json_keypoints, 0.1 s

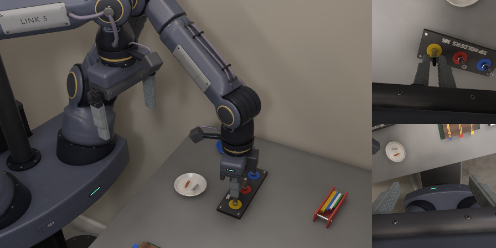R 375 41 304, 0 0 -100, 0 -100 0, 110. L 509 208 63, 0 0 -100, -36 93 0, 13. Camera 899 -397 782, -53 60 -60, 77 63 -4
{"right": {"points": [375.0, 40.7, 424.1, 374.9, 105.6, 304.1, 374.8, -24.4, 304.2]}, "left": {"points": [509.7, 207.1, 182.6, 503.5, 222.7, 62.7, 515.4, 192.3, 62.5]}}

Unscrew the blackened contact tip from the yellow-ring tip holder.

{"right": {"points": [375.0, 40.8, 424.1, 374.9, 105.7, 304.1, 374.9, -24.3, 304.2]}, "left": {"points": [509.7, 207.7, 182.9, 511.5, 224.3, 63.0, 507.5, 191.9, 62.9]}}
